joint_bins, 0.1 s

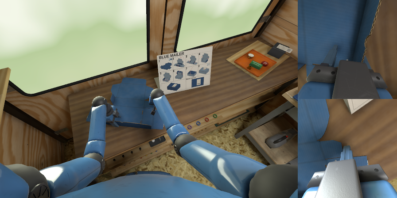R joints -20 24 63 -8 -71 27, 614 -55 27, 31 -3 -95, -11 -99 0, 0. L joints 7 11 81 14 -95 -103, 490 212 18, -3 -25 -97, -99 12 0, 60. Torso joints 706. Base. Head 0 56. Camera 98 -1 860, 56 0 -83, 0 -100 0

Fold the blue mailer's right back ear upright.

127 130 122 127 131 130 1 128 128 128 128 128 128 164 128 128 128 128 128 128
